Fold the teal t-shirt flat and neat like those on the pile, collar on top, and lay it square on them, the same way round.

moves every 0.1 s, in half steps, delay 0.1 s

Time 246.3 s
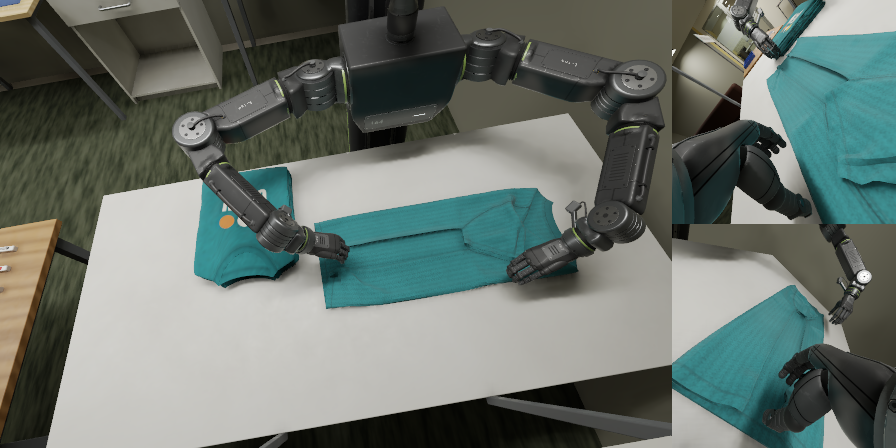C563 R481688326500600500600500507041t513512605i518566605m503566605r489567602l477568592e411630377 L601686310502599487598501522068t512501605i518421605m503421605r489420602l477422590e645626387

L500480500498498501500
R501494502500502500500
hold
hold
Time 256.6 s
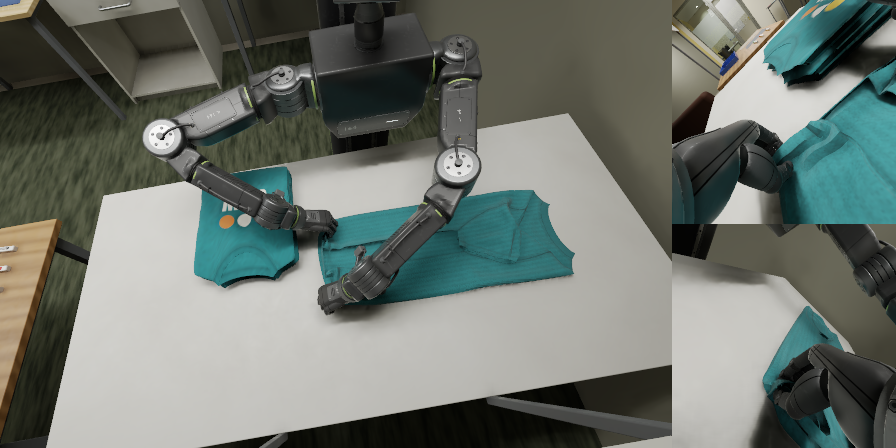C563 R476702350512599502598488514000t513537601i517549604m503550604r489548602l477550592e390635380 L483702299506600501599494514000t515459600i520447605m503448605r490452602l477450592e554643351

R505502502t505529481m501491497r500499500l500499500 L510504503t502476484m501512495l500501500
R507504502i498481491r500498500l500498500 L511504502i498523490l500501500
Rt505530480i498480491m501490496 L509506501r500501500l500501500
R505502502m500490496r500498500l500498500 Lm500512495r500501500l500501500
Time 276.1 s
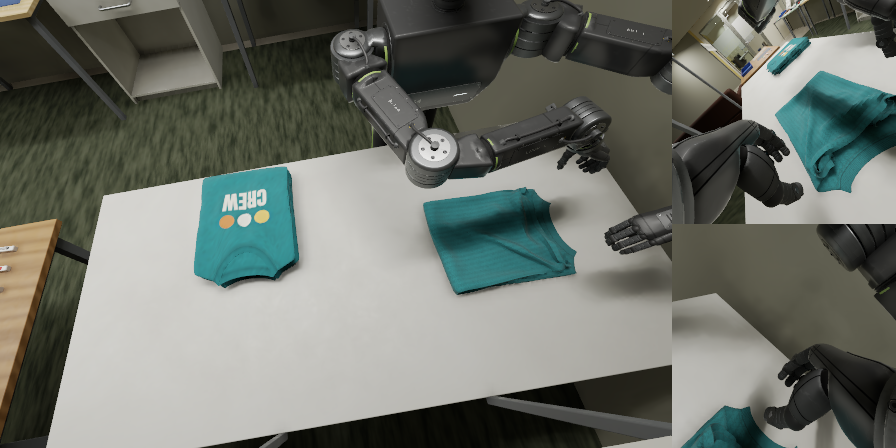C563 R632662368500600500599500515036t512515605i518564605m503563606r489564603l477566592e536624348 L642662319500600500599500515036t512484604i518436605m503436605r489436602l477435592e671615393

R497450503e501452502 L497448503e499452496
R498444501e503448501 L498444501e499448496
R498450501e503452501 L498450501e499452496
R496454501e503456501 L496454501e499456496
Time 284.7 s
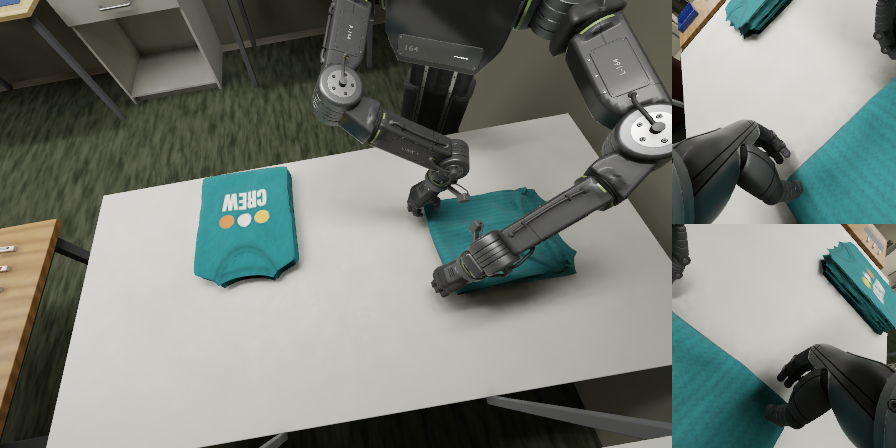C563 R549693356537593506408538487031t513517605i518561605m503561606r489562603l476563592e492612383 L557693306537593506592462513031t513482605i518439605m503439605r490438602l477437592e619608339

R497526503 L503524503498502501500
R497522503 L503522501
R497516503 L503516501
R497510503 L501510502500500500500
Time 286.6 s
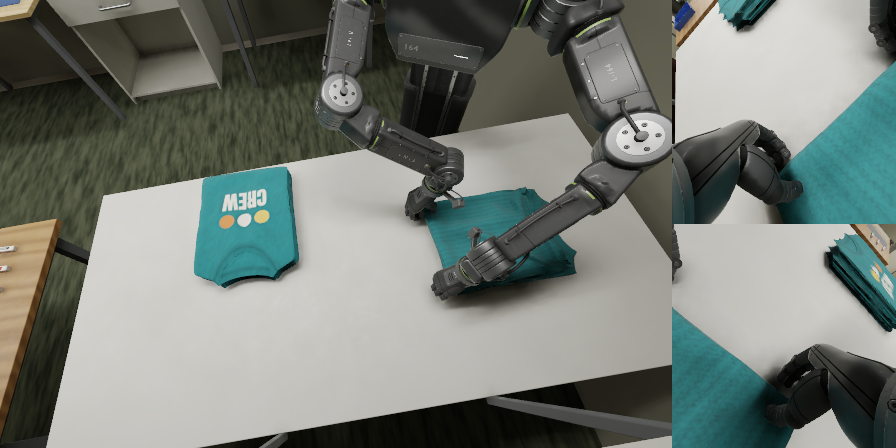C563 R549699356537593505408538487031t513517605i518561605m503561606r489562603l476563592e492618384 L559700306536593505592463513030t513482605i518441604m503440605r490438602l477437592e617612339

L503504503i500496501
R501502502t500502500i500498500m500498500r500498500l500499500 Lt500498500i500498501m500500501r500502500l500501500
Rt500505499m500498499r500493500l500494500 L506506504t500496499i500500501r500506500l500506500
R503502501t500501500i500499500m500499500r500496500l500496500 Lt501489498i500504500m500502500r500507500
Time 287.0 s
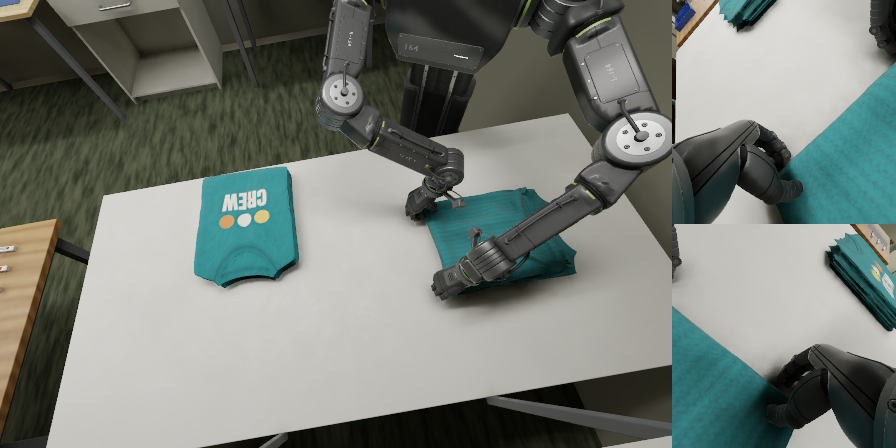C563 R549700356537593505408538487030t513518605i518560605m503560606r489561603l476563592e493618384 L559700306536593505592463513028t513482605i518441605m503440605r490439602l476438592e617612340

R505502502t500504499i500498499m500498499r500496500l501496500 L508506504t502480495i500509498m500505499l500506500
R505502502t501514496i500493498m500496499r500497500l501496500 L508504504t503471489i500514495m500508497r500503500
R505502502t502525492i499487497m500493498 L506502504t504466482i499519492m500511496r500503500l501503500
R503500503t504532486i499483495m500491497 L506502504t503474486i499516494m500509497r500504500l501503500
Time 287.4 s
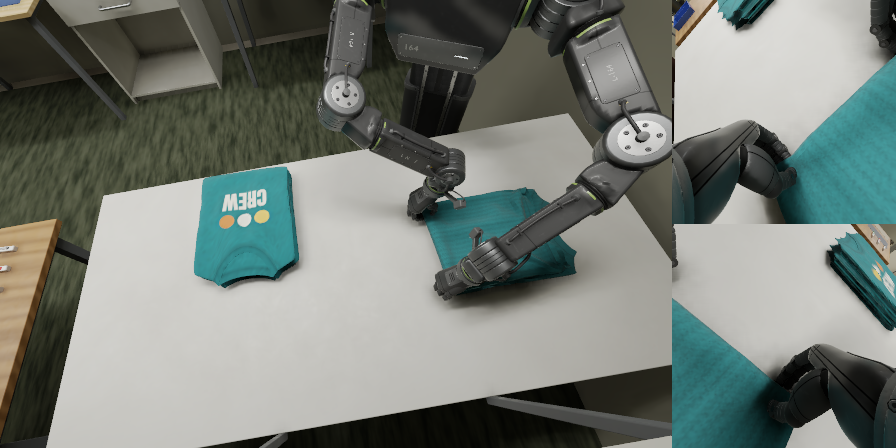C563 R550700356537593505408537486017t513526603i518555604m504557604r489555603l477557592e493619384 L560701306537593505592463513006t514466601i518448604m503446603r490446602l476444592e618612340

R503500503t504529485i499483494m500490497r500497500l500498500 L504504505l500503500
R503502503t503524486i500483493m500491497r500496500l500497500 L506504504i501517494m501507498r500503500l500503500
R505502502i500481492m500490497r500495500l500496500 L506504504t503476486i500518493m501508498r500503500l500503500
R505502502t504524485m501490497l500496500 L508504504l500503500
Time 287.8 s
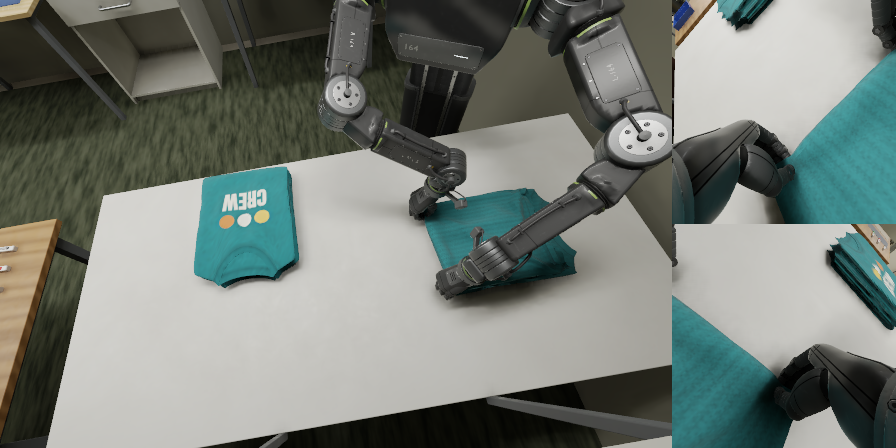C563 R550701357537593505408537487002t514538600i518552604m503553604r489552603l477553592e494619384 L560701307537593505592463513003t514464601i518449604m504448604r489450603l477448592e619612340

R505502502i497480492m501489497r500496499l500496500 L508506504t503473484i499520492m500510497r500503500l500503500
R505502502t503525484i496480491m501489496r500496499 L508504504t505472483
R505502502t502526483i494479491m500488495l500497500 L508504504t505472482i503521491m500510496r500502499l500502500
R505502502t502527483m500488495r500497500 L508504504t505471482r500502499
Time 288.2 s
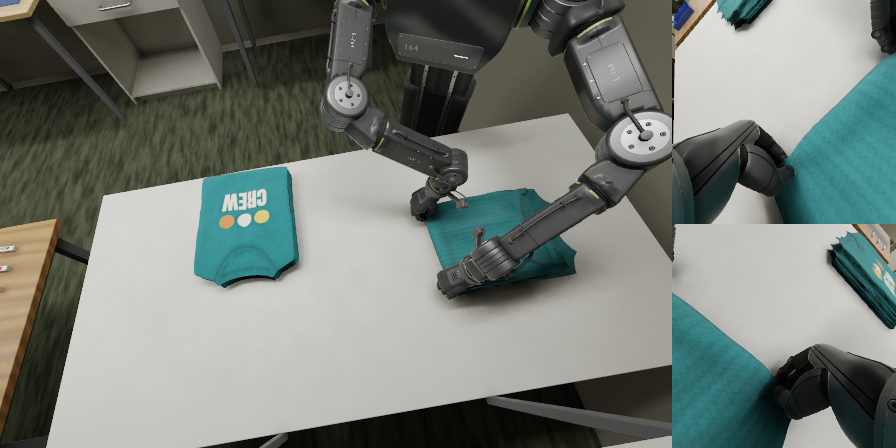C563 R551701357537593505408537487001t515538600i518551605m504551605r489548602l477549592e495620384 L561701307537593505592463513002t513464601i513449604m503450604r489452603l477451592e619612340

Ri500478490l500498500 Li502522491m501510496
Rm501488495r501497500 Li499522490m501511496r500502500l500501500
R501502502t503528482i496478490l500499500 Lt504470481r500503500l500501500
Ri499477490l500499500 Li498522489l500502500
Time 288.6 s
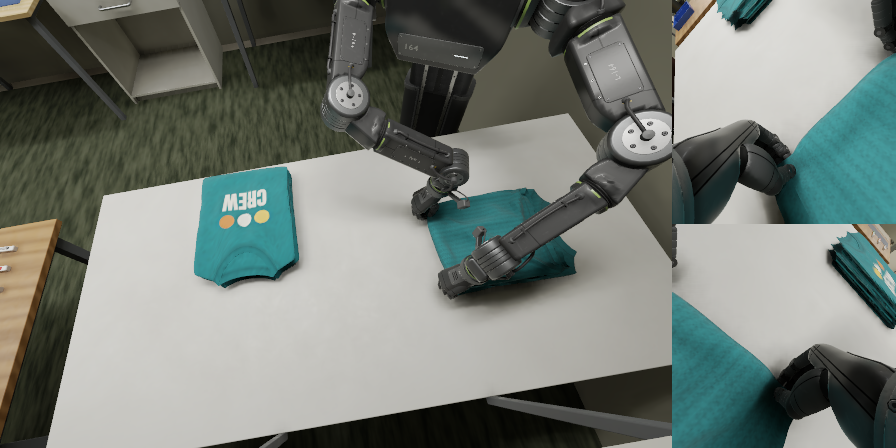C563 R552701357537593505408537486000t514538601i516551605m503550605r489546603l477547592e495620384 L562701307537593505592463513002t515464602i518450605m504450605r489453603l477452592e620612340

Rm501488494 Lt504469480i499523489m500511495
Ri498477489m501487494r500498499l500499500 L504506500
R501504502t504529481i498477489l500499500 Lm500512495
Lr501502499
Ri498476489l500499500
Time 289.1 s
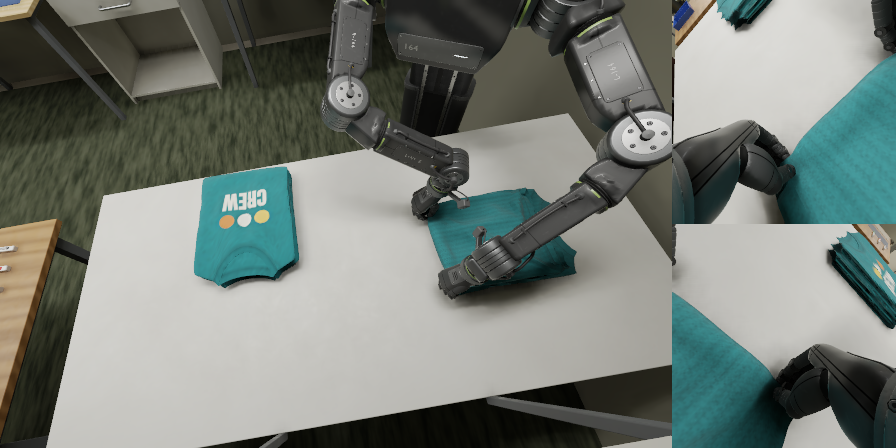C563 R552701357537593505408537486000t514537601i517551605m504550605r490545602l477546592e496620384 L562701307537593505592463513001t514464602i517450605m503451605r489454603l477454592e620612340

Rr500498500 L503504503l500501500
Lr500502500
Rt504530481m500487494
R500502500 L503506501i500524489
Rl500499500
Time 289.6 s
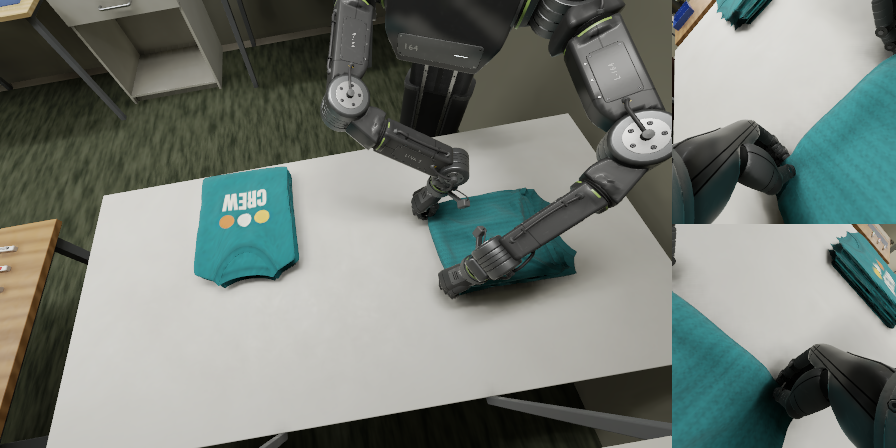C563 R552701357537593505408537486000t514537601i518550606m503550606r489544603l477545592e496620384 L562701307537593505592463513001t514464602i517450605m503451605r489455603l476455592e620612340

Rt504531480i498476488m502486493r500498499
Lt504468480r500502499
Ri498475488 Lt504468479
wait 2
R499492503501502502500 L504494500
R499480503501502504500e504480492 L503482501501498502500
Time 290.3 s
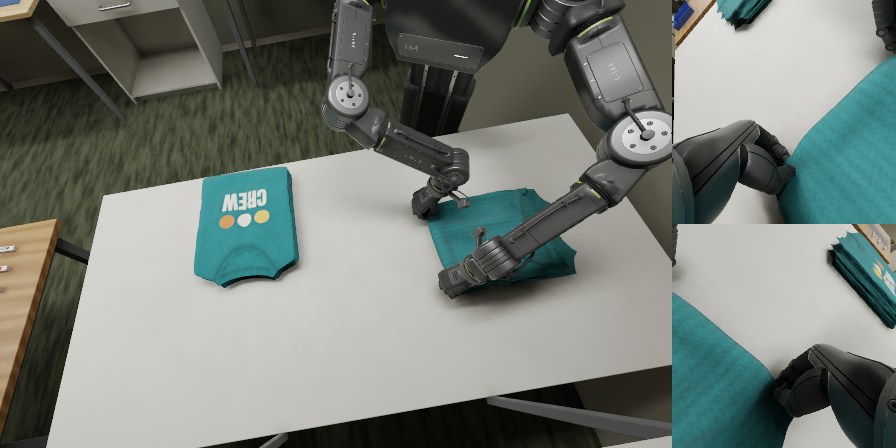C563 R552701357537593505408538486000t514537602i518550606m502550606r489543602l477544592e496620384 L562701307537593505592463513001t514464602i517450605m503451605r489455603l476455592e620612340

R499470503e506466487 L503472501499498503500
R499466503500500504500r500498500l500499500e508460486 L501466502500500504500t504468479m502512494
R497464503500500504500e506458487 L499464503500500504500l500501500
R497464503500500504500t505531479e508460488 L497464503500500504500i500525488
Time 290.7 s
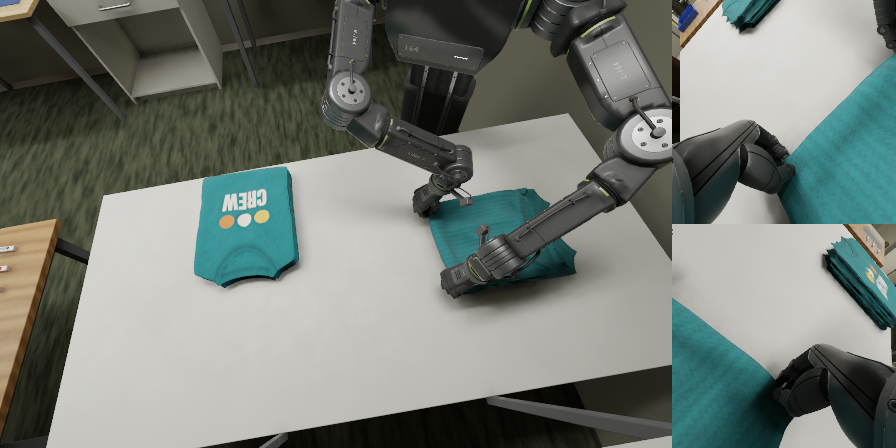C563 R552697357535593505407536487000t514538602i518551606m502550606r489543602l477544592e496615382 L562697307535593505592464513001t514463602i517449606m503451605r489456603l476455592e622610340

R497466503500500504500e511462489 L497464503500500504500
R497466503500500504500e509460490 L498464501500500504500
R497466503500500504500e512464491 L498464501500500504500
R497466503500500506500m502486493e506460493 L499466503500500504500r500501500
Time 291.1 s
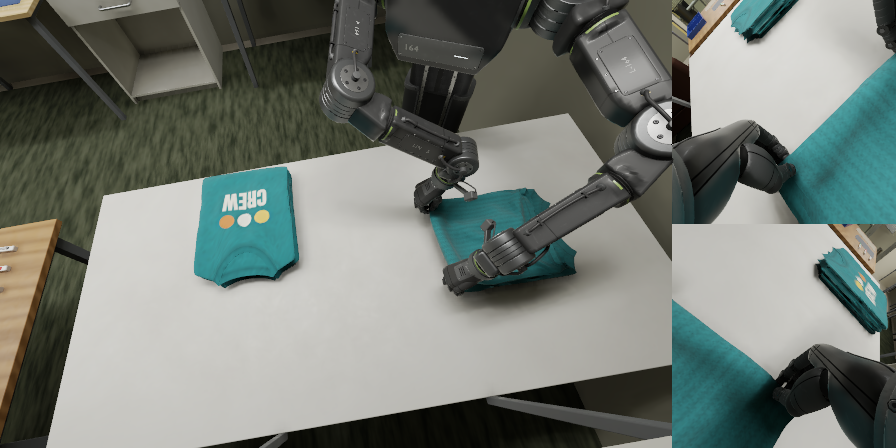C563 R552691357533594505406533487000t514538602i518551606m502550606r489542603l477543592e497607381 L562691307532594505594467513000t515463602i517449606m505451605r489456602l476456592e625607340

R499464503e511462494 L499464503500500504500t504469479
R499468503500500504500e507466495 L497466503500500504500
R499476503t504531479e507476497 L499476503
L499488503
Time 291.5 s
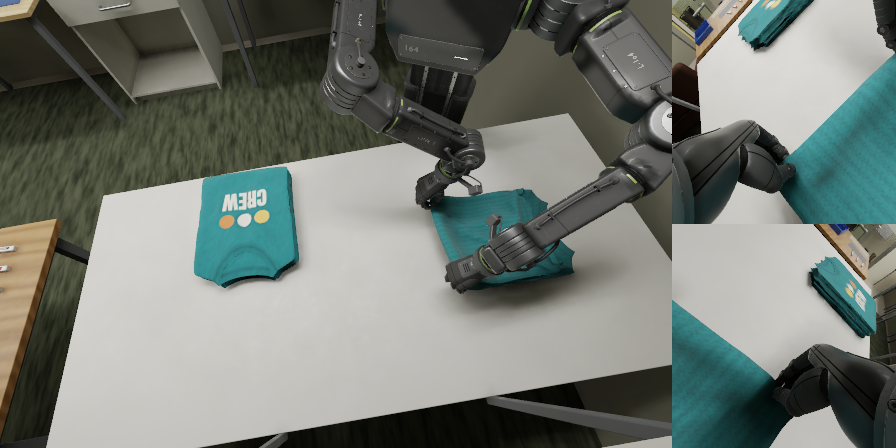C563 R551685357530595505406530487000t515538602i518551606m504550606r489542603l477543592e499601379 L561685307530595504594470513000t515463602i517449606m505451605r489457603l476456592e628605341

hold
Ri498474487
hold
L499498503
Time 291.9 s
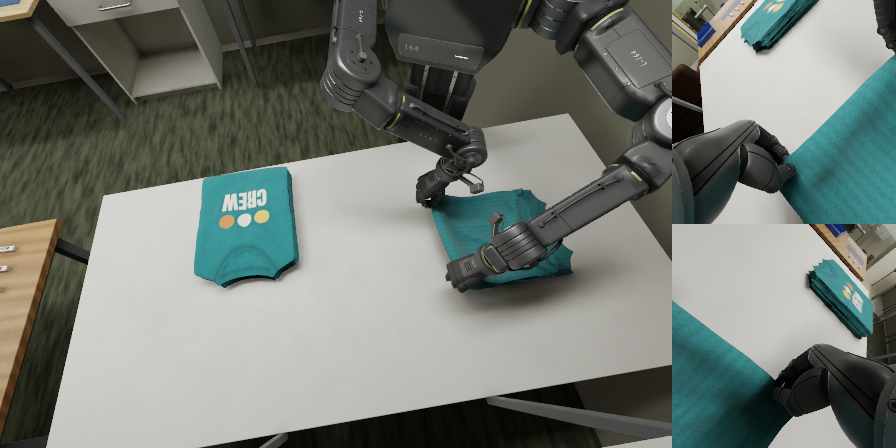C563 R551683357529596505405529487000t515538602i519551606m504550606r489542603l477543592e499599379 L561684307529596505595470513000t515463602i517449606m505451605r489457603l476456592e628604341

hold
R497498503 L499496503
R492484501499498503500 L494482502499498503500
R485470499498494505500e497468499 L490468502498494505500
R480460499498492507500e495458498 L488458502498492505500
R478460498498492507500e496454500 L489458504498492507500e504488499
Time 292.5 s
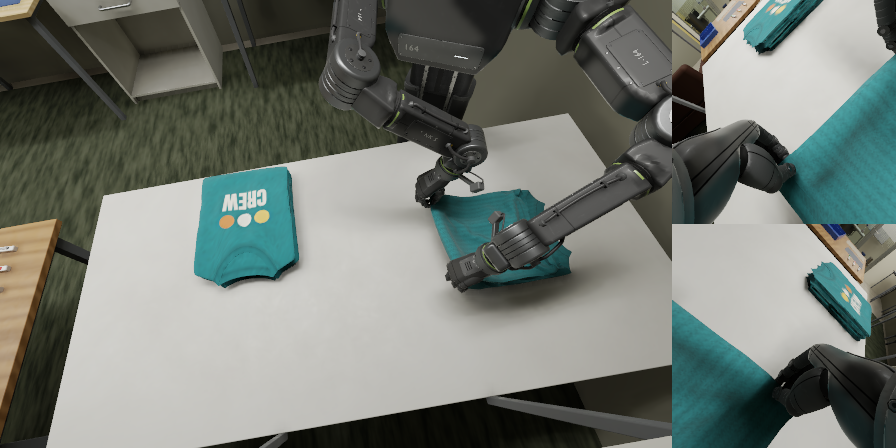C563 R550681357528596504405528486000t515538602i519551606m504550606r489542602l477543592e499597379 L561681306528596504595472515000t515463602i517449606m505451605r489457603l476456592e629603341

R478460498498492507500e494456502 L492460501498494507500
R480462497498492507500e497454503 L492460501498494507500
R480462499498492507500e493458505 L492460501498492507500
R480460497498492507500e493462505 L492460501498492507500
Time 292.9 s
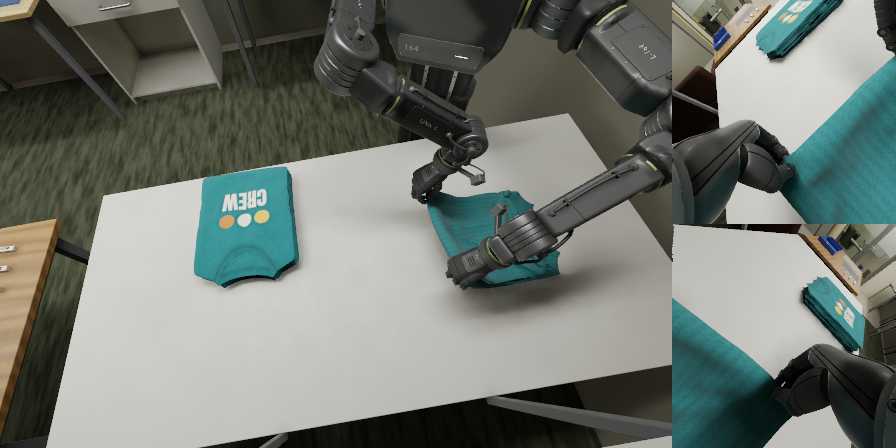C563 R546674356524597505405524481000t515538602i519551606m504550606r489542602l477543592e498589379 L559674306524597504595476519000t515463602i517449606m505451606r489457603l476456592e632600341

R478460500498492507500e496460506 L494460500498492507500
R478462498498494507500e498458507 L493462503498492507500
R478462498498492507500e496460508 L493462503498492507500
R478462498498492507500e495462508 L492460501498492505500
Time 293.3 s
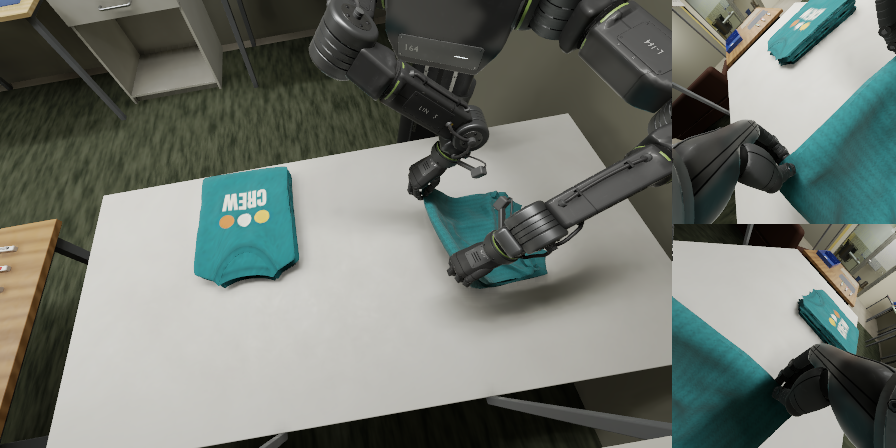C563 R543668355519598504405520476000t515538602i519551606m504550606r489542602l477543592e497581381 L558668306519598505595480524000t515463602i517449606m505451606r489457603l476456592e634598342

R478462498498492507500e495466508 L492460501498492505500
R478462500498494507500e495464510 L492462501498492507500
R480462499498494507500e498462511 L493462503498494507500
R480460497498492507500e496464512 L493462503498494507500
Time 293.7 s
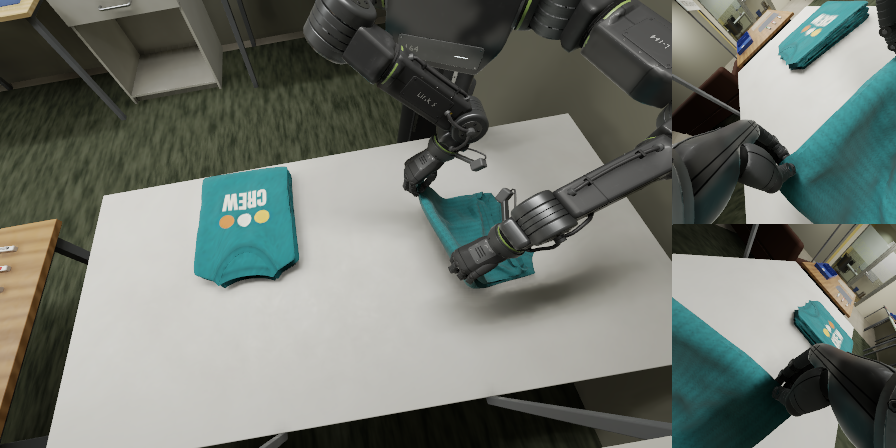C563 R539661354515599504406515471000t515538602i519551606m504550606r489542602l477543592e496574382 L556661306515599504594484529000t515463602i517449606m505451606r489457603l476456592e636595343

R480460497498492507500e494464513 L493460503498492505500
R480462497498492507500e494466513 L493462503498492505500
R485474499 L493472503
L494484502499498503500
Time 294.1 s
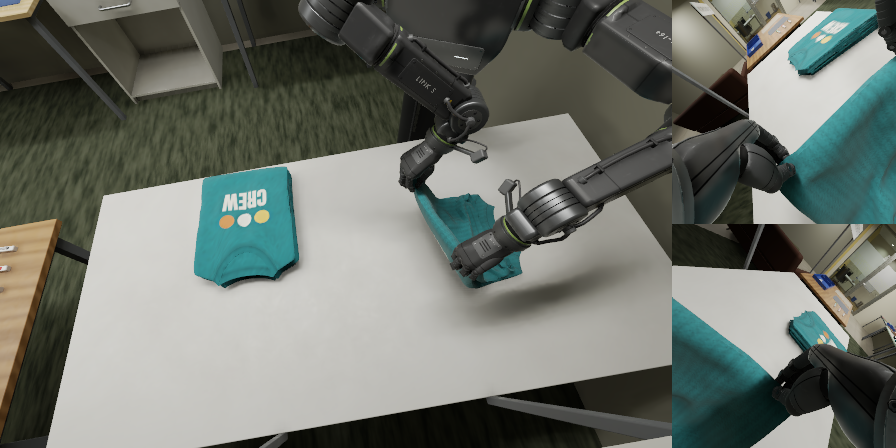C563 R535654353511599504406511467000t515538602i519551606m504550606r489542602l477543592e495567385 L555655306511599504593488534000t515463602i517449606m505450606r489457603l476456592e637593343

L497494503
R499498503 L499498503
hold
hold
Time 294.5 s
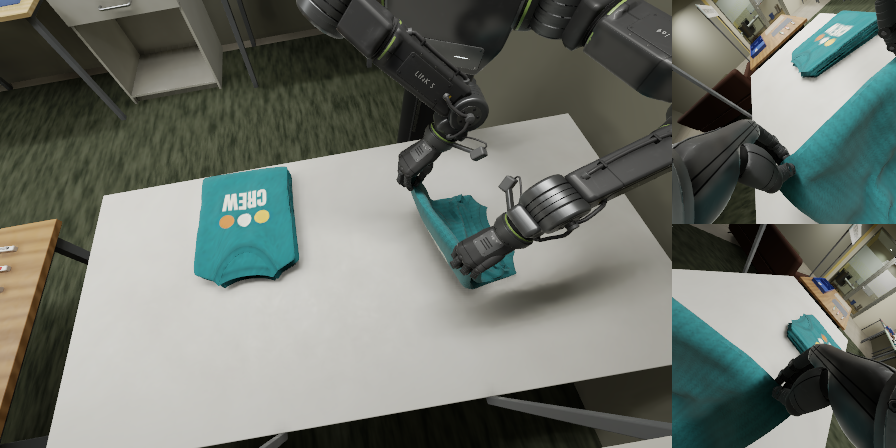C563 R534653353510599504407510466000t515538602i519551606m504550606r489542602l477543592e495566385 L554653305510599503593490535000t515463602i517449606m505450606r489457603l476456592e637593344

hold
hold
R498498505
L497498503
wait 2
L500498504
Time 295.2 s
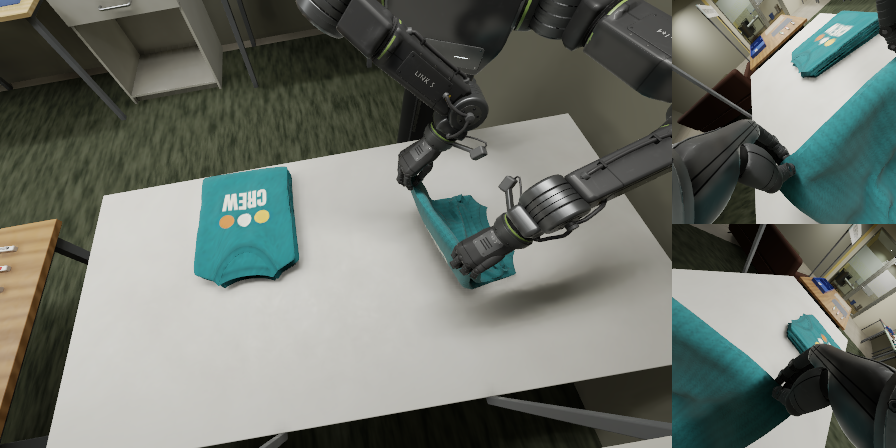C563 R534653353510599504407510466000t515538602i519551606m504550606r489542602l477543592e495566385 L554653306510599503593489534000t515463602i517449606m505450606r489457603l476456592e637593343

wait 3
L499498503
hold
R496496501498498501500 L499494503500498500500
R487482499497494503500 L494480502499494503500
R474466495497490503500 L490466502498490505500
R466456494496488506500 L486456503496488508500
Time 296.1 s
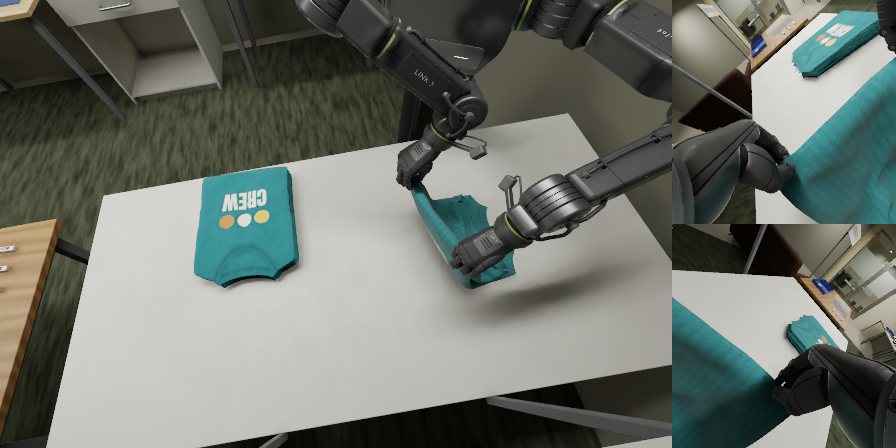C563 R533652353509600503407509464000t515538602i519551606m504550606r489541602l477543592e494565386 L554652305510599504593490536000t515463602i517449606m505450606r489457603l476456592e638592344

R461454493496488508500e477464524 L484454504496488508500
R461456493496488508500e483462523 L484454502496488508500e500480500
R463456492496488508500m500485493e491454527 L484454502496488508500
R463456492496488508500e499448530 L484456502496488508500
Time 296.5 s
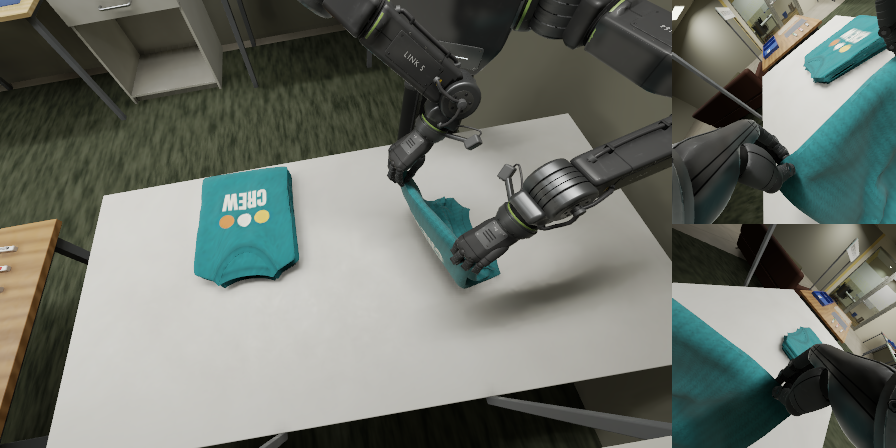C563 R527645351505600502410505457000t516538602i519551606m504550606r489541602l477543592e490559390 L551645305505600502590495542000t515463602i517450606m505450606r489456603l476456592e638590344

R463458492496488508500e504446535 L484458504496488508500
R463458492495488508500e505448537 L483458506495486508500
R463458492495488508500i497473487e497458533 L482458504495486508500
R465458492495486508500 L482458504495486508500
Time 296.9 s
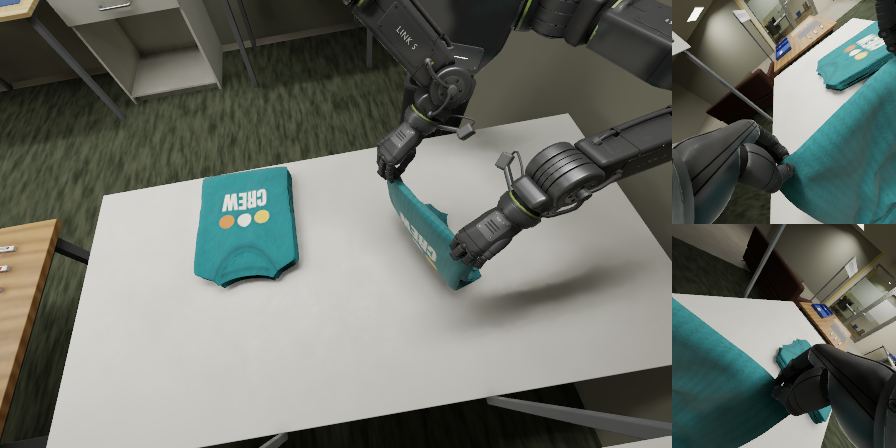C563 R521637349500600500413500451000t516538602i519551606m505550607r489541602l477543592e490549396 L548637305500600500587500549000t514463602i517450606m505450606r489456603l476456592e638587344

R465460492496486508500 L484458504496488506500
R465462492496486508500 L485460506496488506500
R465462492495488508500 L485462506494488507500
R465462492495488508500 L483462506494488507500
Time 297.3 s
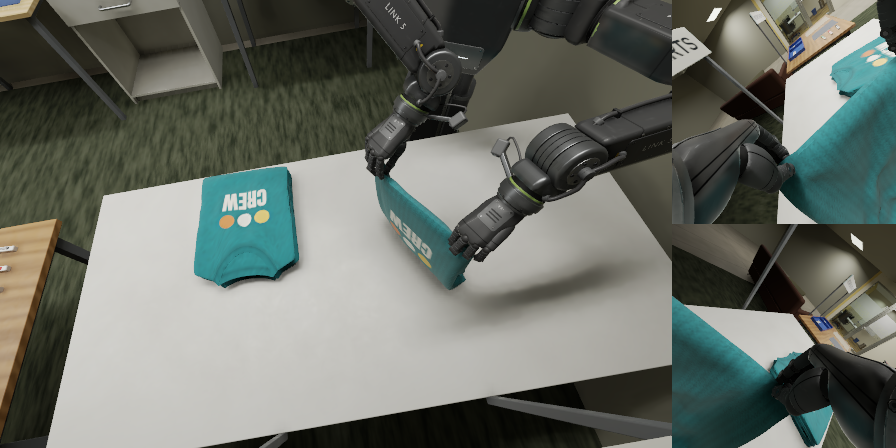C563 R514630347496600497418495443000t516538602i518551607m505549606r489541602l477543592e487544401 L546630306496600497582505556000t514463602i517450606m505450606r489456603l476456592e638585344

R465462492494488507500 L483462506494486507500
R465462492494488507500 L484462508494486507500
R465464492494486507500t502531479 L484462508494486507500
R467462491494486507500 L484462508494486507500
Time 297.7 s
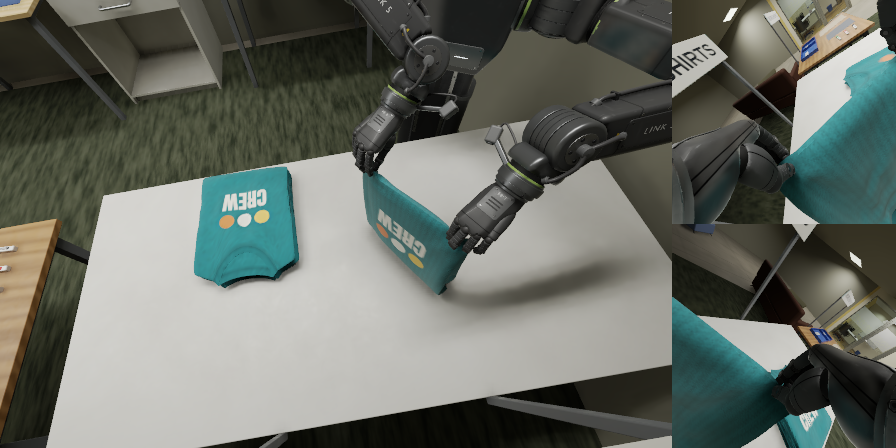C563 R508624345492599493423489438000t516539602i518552607m505549606r489541602l477543592e482541406 L543624306492599493577511563000t514462602i517450606m505450606r489456603l476456592e637583344

R467462491494486507500r500499500e479486529 L484462508494486507500
R466462489492486507500m499485492l500499500e481486529 L484462508494486507500
R466462489492486507500 L484462508494486507500
R466462489492486507500 L484462508492486507500
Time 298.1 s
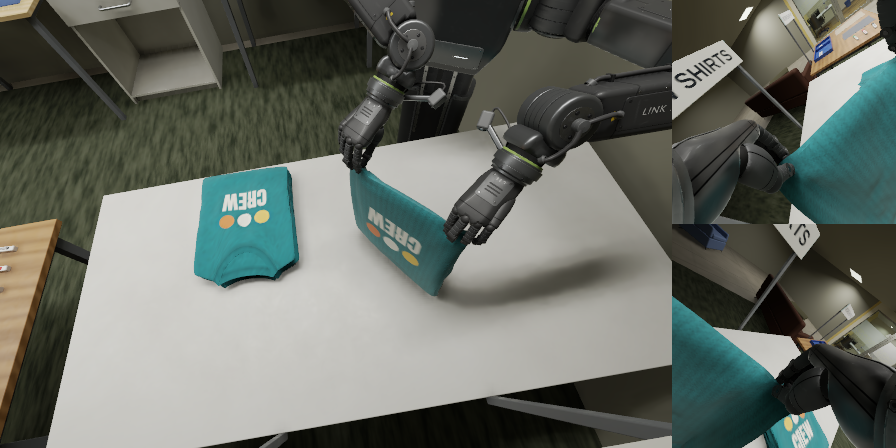C563 R502617342489599489429484431000t517539602i518552607m505549606r489541602l477543592e478539411 L540617307489599489571516569000t514462602i517450606m505450606r489456603l476456592e636580344

R467464491492486507500e464504524 L484464508492486507500e484480497
R467466491494488507500 L484466508492486507500
R469470490494488507500 L484468508493488505500
R471472490491488505500 L485472510493488505500
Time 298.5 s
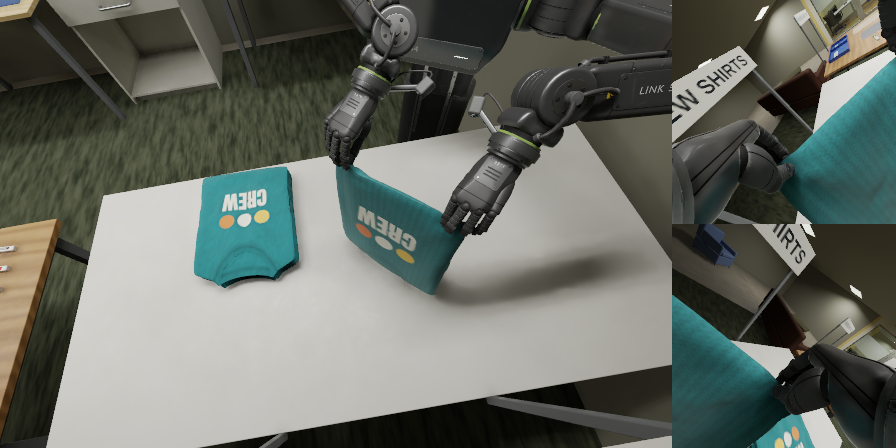C563 R496611340486598483436478426000t517539602i518552607m505549606r489540602l477542592e473538416 L537611307485598483564522574000t514462602i517450606m505450606r489456603l476456592e633577344

R473474491491488505500 L486474509493488505500
R476478492491488505500 L489478511493488505500
R478482493493488505500 L489482511493488505500
R478488493493488505500 L490486508491488505500
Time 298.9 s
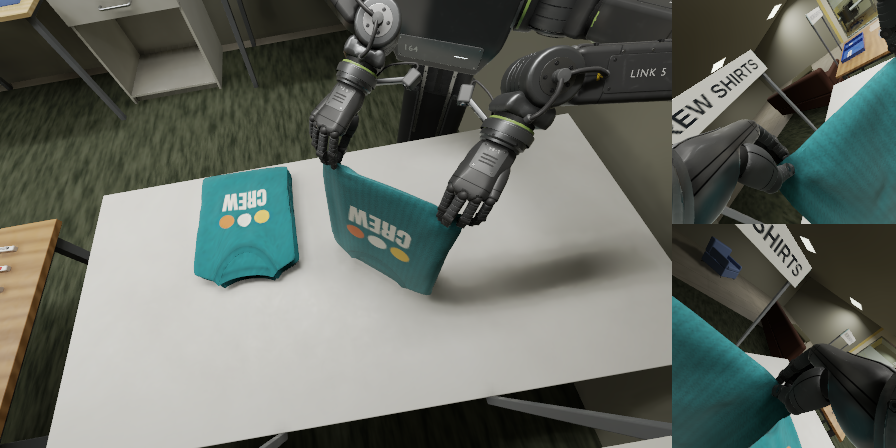C563 R491607337484596478442473423000t517539602i518552607m505549606r489540602l477542592e469539420 L534607308484596478558527577000t514462602i517450606m505450606r489456603l476456592e631575343

R480490492493488505500t502530479i498471486e471516509 L490488508491488505500
R480490492491490505500e469522507 L491490510493490505500
R483492494491490505500i498471486e468524506 L491490510493490505500
R483492494491490505500e468524506 L493492509493490505500
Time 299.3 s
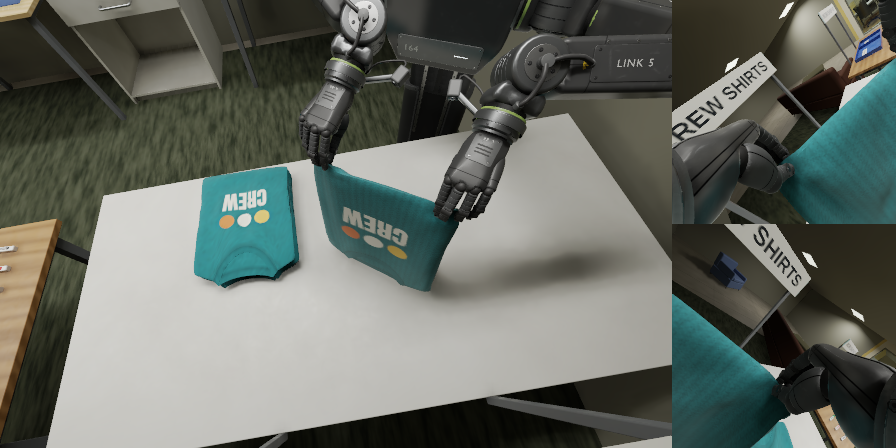C563 R488605335483595473449468420000t517540602i517552607m505549606r489540602l477542592e464541422 L533605309483595473551532580000t514462602i517450606m505450606r489456603l476456592e628574343

R485492495493490505500e470524505 L493492509493490505500
R485492495493492503500e472524504 L493494509493492505500
R485494495493492503500e472526504 L493494509493492503500
R487496494493492503500e474526503 L495496508493492503500e487490499
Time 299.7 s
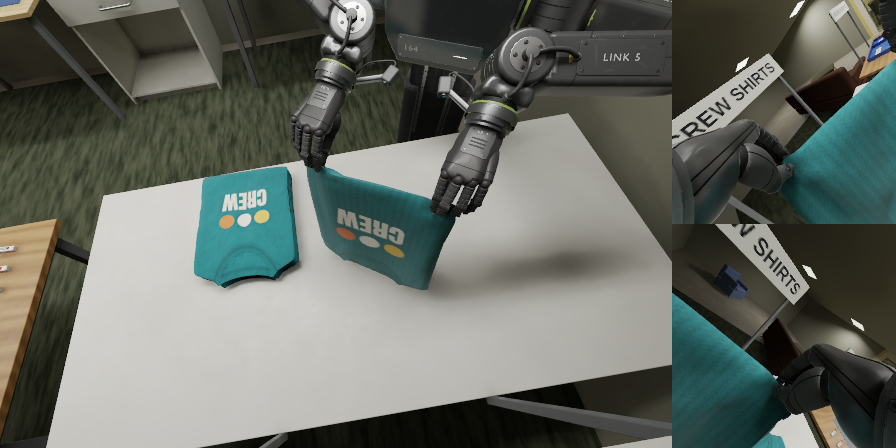C563 R485603334482593468455463419000t517540602i518553607m505548606r489540602l477542592e459545423 L531603310482593468545537581000t514462602i517450606m505450606r489456603l476456592e626573342

R490498495493492503500e477524502 L496496508493492503500e487486500
Re485518501
hold
hold
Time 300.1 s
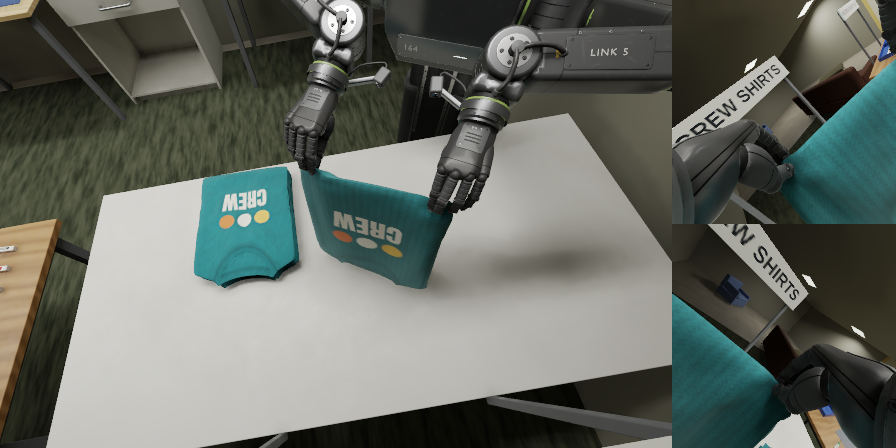C563 R483603332482591464459460418000t517540601i518553607m505548606r489540602l477542592e455548424 L530603311482591464541541582000t514462602i517450606m505450606r489456603l476456592e624572342

hold
hold
hold
hold
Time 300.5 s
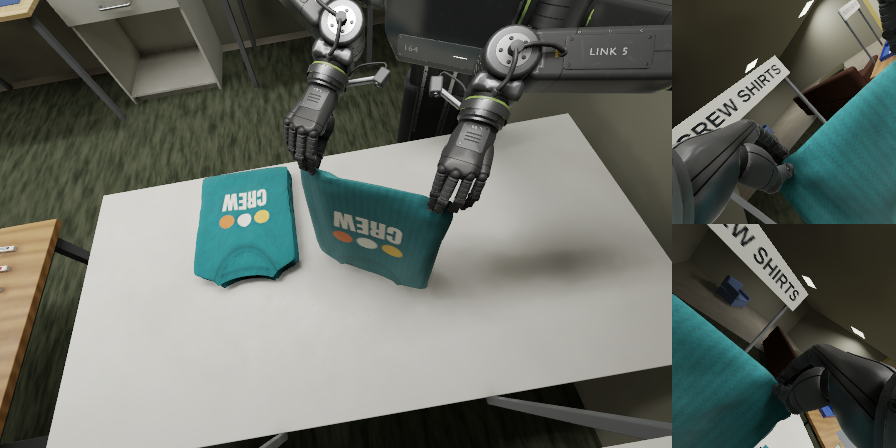C563 R483603332482591463459459418000t517540601i518553607m505548606r489540602l477542592e454549424 L530603311482591463541541582000t513462602i517450606m505450606r489456603l476456592e624572342

L503500503
hold
hold
hold
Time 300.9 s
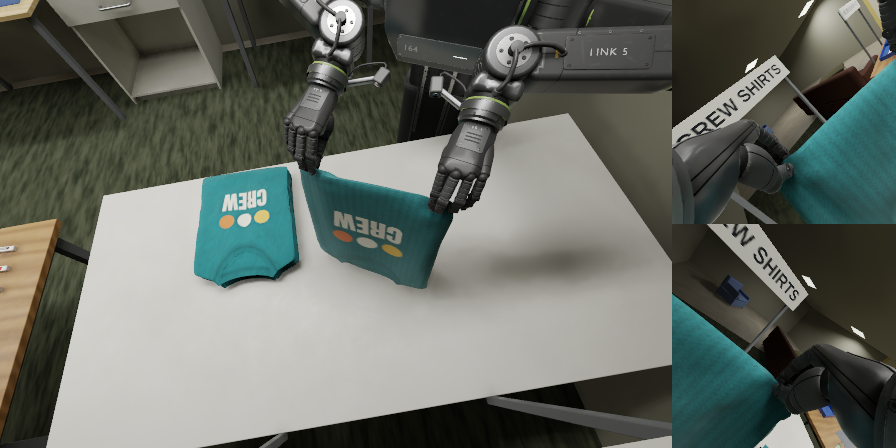C563 R483603332482591463459459418000t517540601i518553607m505548606r489540602l477542592e454549424 L530603311482591463541541582000t514462602i517450606m505450606r489456603l476456592e625572342

hold
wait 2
R493492486499500503500 L493492486
R486486469497500503500 L486488469498498501500
R482484458497500503500 L481486456497498503500
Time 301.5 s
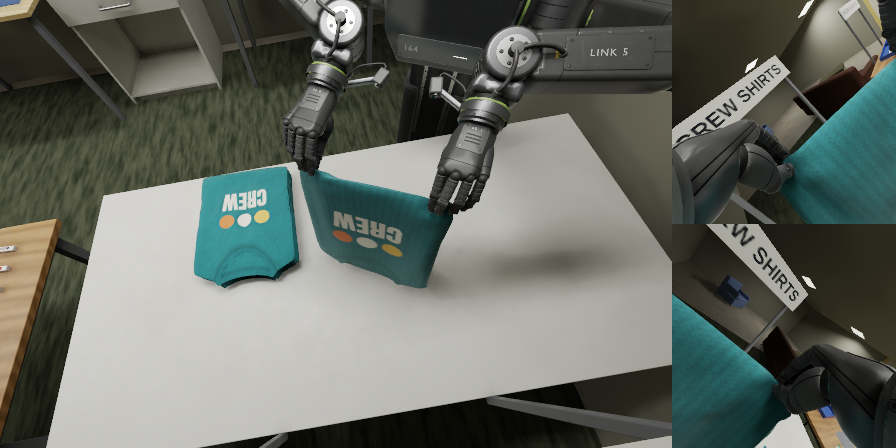C563 R482603331482591463459459418000t517540601i518553607m505548606r489540602l477542592e455549424 L530602310482591463541541582000t514462602i517449606m505449606r489456603l476456592e624572342

R481486454496500501500 L481488454495500504500r501502499
R481486454496500501500 L479486455e479498495
R479484456494500502500 L481484456494500502500e477496496
R479484456494500502500 L481482456494500502500e475494496
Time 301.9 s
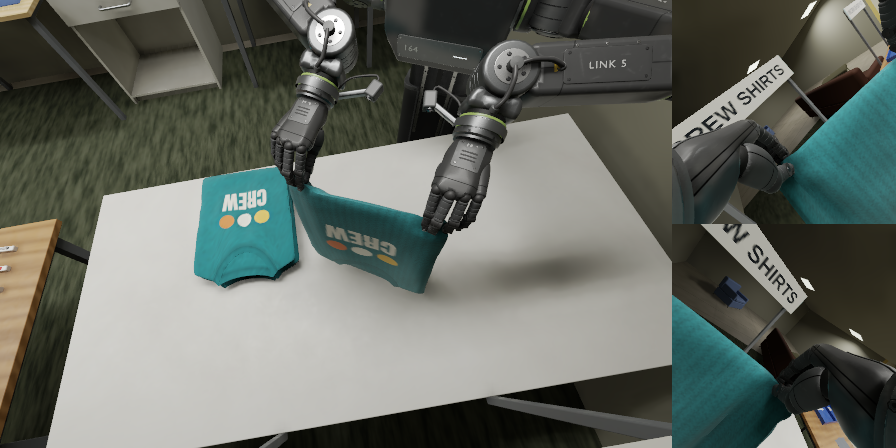C563 R478600322481590462460457419000t517540601i518553607m505548606r489540602l477542592e456550420 L526601301481590462540543581000t514462601i517449606m505449606r489456603l476456592e621572341

R479484456494500502500 L481484456494500502500
R479486456494500502500e514506474 L479484455495500504500
R479486456494500502500 L479486455495500504500
R479486456495500504500 L481486454494500502500
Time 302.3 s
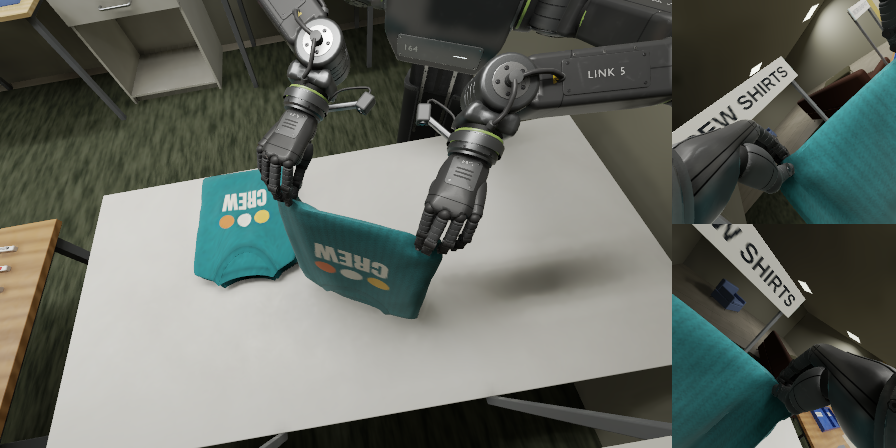C563 R474598314480589459460455420000t517540601i518553607m505548606r489540602l477542592e457551417 L522598293480589460540545580000t514462601i517449606m505449606r490456603l476456592e617571341

R481486456495500504500 L481486456494500502500
R481486456494500502500 L481484456494500502500t505470480
R479484456494500502500 L479484456495500504500
R479484456494500502500 L481484456494500502500
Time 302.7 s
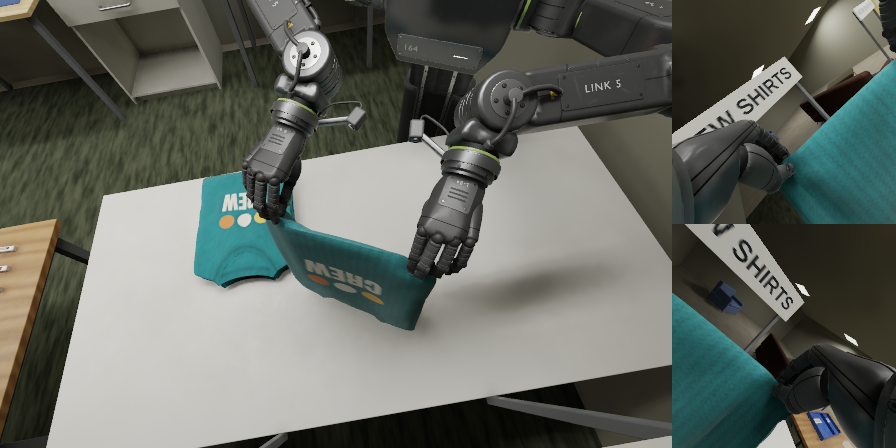C563 R471596305479588457461452421000t517540601i518553607m505548606r489540602l477542592e460553412 L518596284479588458539547579000t514462601i517449606m505449606r490456603l476456592e612572340

R480486458 L482486458494500502500m499514493
R488490473496500501500 L488490473
L493494488
hold
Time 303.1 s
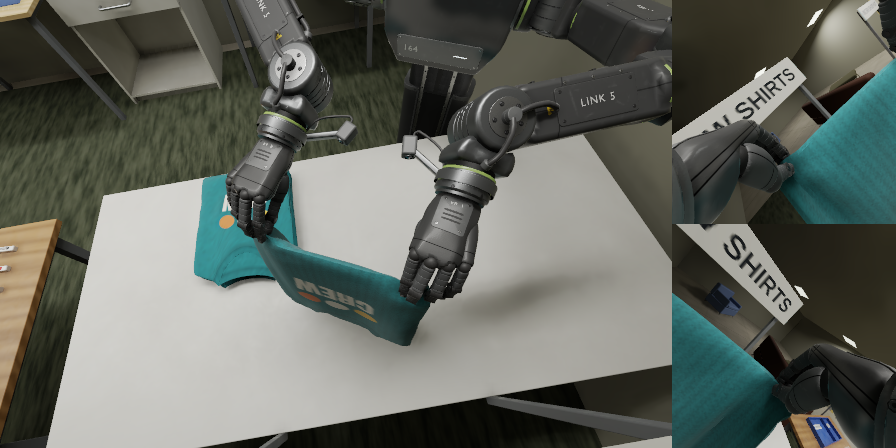C563 R468594298478587456462451422000t517540601i518553607m505548606r489540602l477542592e462555408 L515594277478587456539549578000t514462601i517449606m506449606r490456603l476456592e607573339

hold
hold
hold
hold
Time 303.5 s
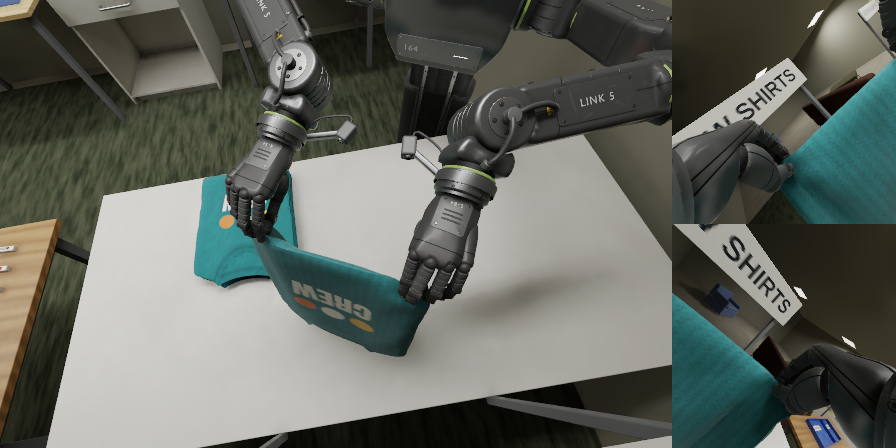C563 R468594298478587455462450422000t517540601i518553607m505548606r489540602l477542592e462556408 L515594277478587455539550578000t514462601i517449606m506449606r490456603l476456592e606573339

R501500502
hold
hold
hold
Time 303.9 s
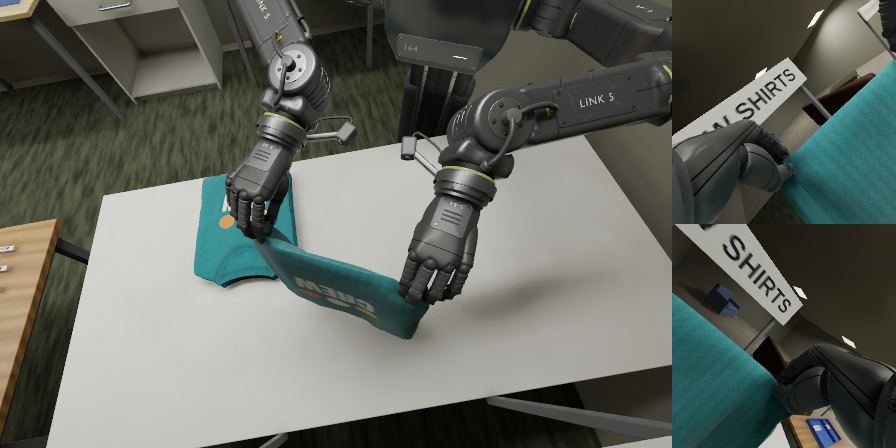C563 R468594298478587455462450422000t517540601i518553607m505548606r489540602l477542592e462556408 L515594277478587455539550578000t514462601i517449606m506449606r490456603l476456592e606573339

hold
R501498502
B500496502
B500489505
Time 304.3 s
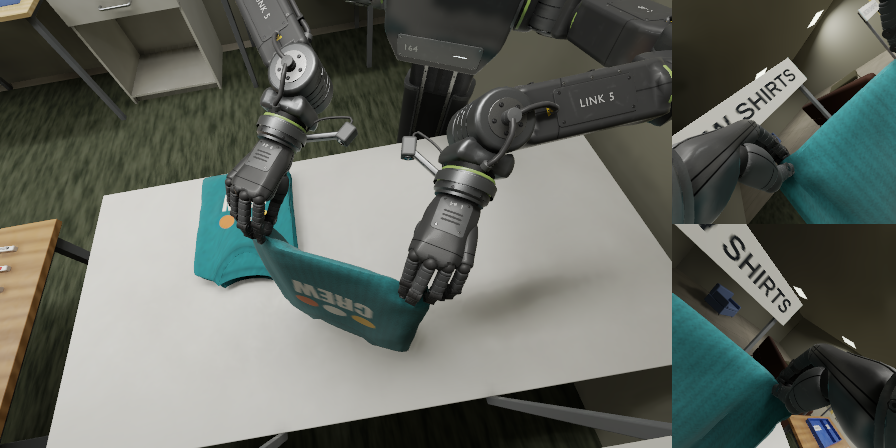C563 R468594298478587455462450422000t517540601i518553607m505548606r489540602l477542592e462556408 L515594277478587455539550578000t514462601i517449606m506449606r490456603l476456592e606573339

B499483508
B499477510
B499472513
B499466516
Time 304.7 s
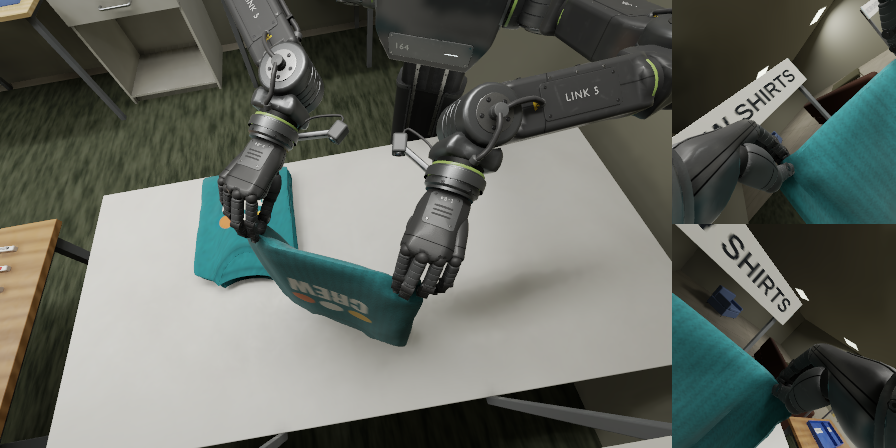C563 R464594299479587455464450421000t517540601i518553607m505548606r489540602l477542592e456556408 L513594279479587455537550579000t514462601i517449606m506449606r490456603l476456592e602573343

B499461518
B499456520
B499451522
B499447525
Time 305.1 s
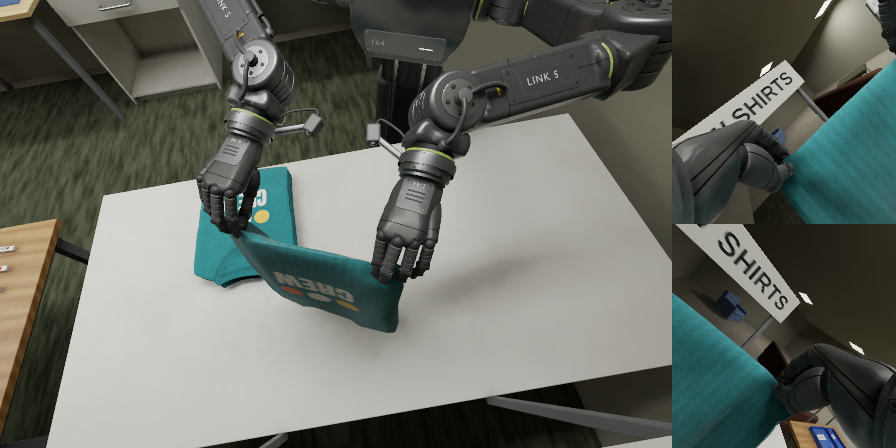C563 R457594301481587454469450419000t518540601i518553607m505548606r489540602l477542592e444556409 L507594284482587454532550581000t514462601i517449606m506449606r490456603l476456592e593573352

B499443527
B499440528
B499437529
B500434530
